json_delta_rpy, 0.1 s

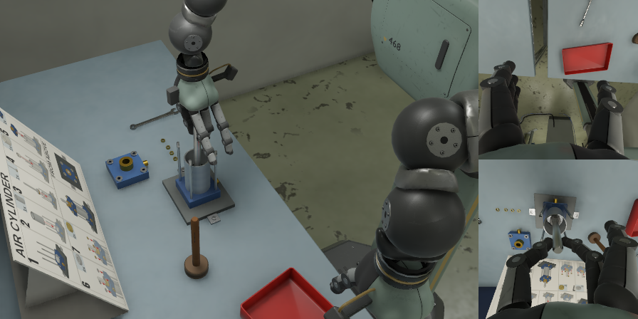R 520 -161 203, -1 5 -100, -17 98 5, 10, tips 0 -16 144, 23 78 145, 0 11 146, -23 87 141. L 537 401 340, 0 0 -100, 0 -100 0, 126, tips 0 76 145, 23 -74 147, 0 -74 147, -23 -74 147. Base. Camera 866 606 996, -35 -60 -72, -88 47 4

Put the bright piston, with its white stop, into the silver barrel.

{"right": {"position": {"x": 0.2, "y": 0.1, "z": -2.4}, "grip": 0.00}}
